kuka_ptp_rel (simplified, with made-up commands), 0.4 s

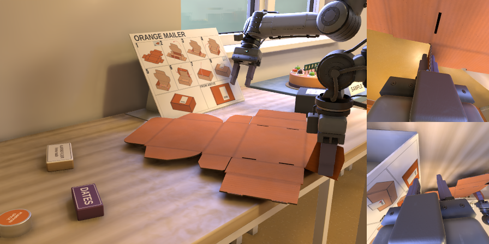R joints 18 -11 42 85 36 -103 33, 449 -352 867, 17 46 -87, -96 28 -4, 45. L joints -35 7 -11 116 0 -80 8, 212 199 803, 0 -1 -100, -8 -100 1, 7. Torso joints 633. Base. Camera 326 965 1133, 23 -92 -30, -97 -24 0

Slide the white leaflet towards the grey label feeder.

R: PTP_REL {A1 2.28, A2 1.26, A3 10.28, A4 -0.42, A5 4.70, A6 -2.54, A7 2.20}
L: GRIP(0.0)
